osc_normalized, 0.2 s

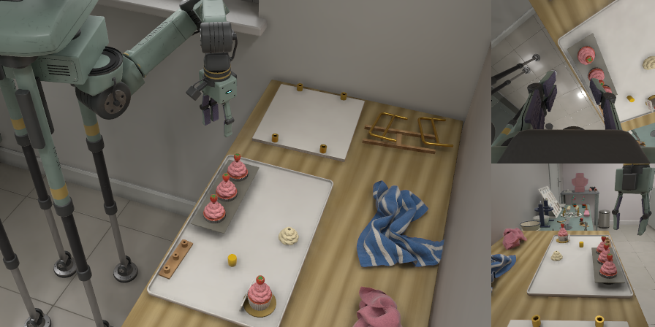R 554 -78 1009, 0 0 -100, 74 -68 0, 60. Camera 783 -1217 1940, -10 73 -68, 99 14 0

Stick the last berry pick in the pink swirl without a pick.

done
